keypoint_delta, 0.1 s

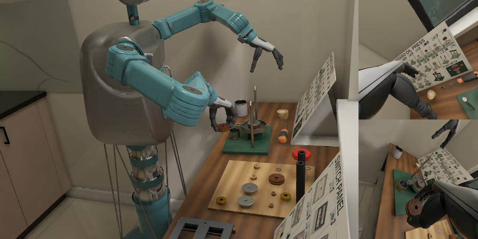R 96 553 1211, 0 100 0, 86 0 51, 42, tips 15 18 124, 24 75 125, 7 76 125. L 315 418 1443, 0 100 0, -100 0 3, 96, tips 15 12 123, 24 -105 124, 6 -106 125. Base. Camera 680, -5 39 92, 99 12 0

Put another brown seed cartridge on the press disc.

R524481542513500509489500492t501515498i499492499m500493498 L500500500500500500500499500 B500500500
